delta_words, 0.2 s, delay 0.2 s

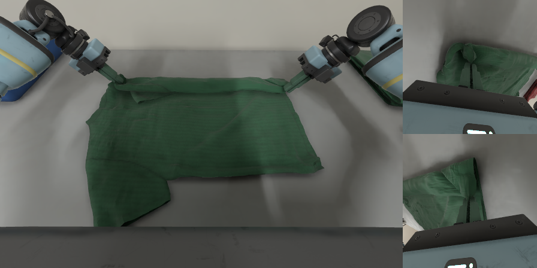R 295 345 420, -46 88 7, 89 46 0, 4. L -290 344 457, 46 88 8, 88 -47 0, 3. Base. Head 0 56. Camera 390, 0 83 56, 100 0 0

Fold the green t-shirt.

R right 4 up 4 near 1 open 2 L left 3 up 3 near 1 tipaway 0 close 2 B500500500 E500500
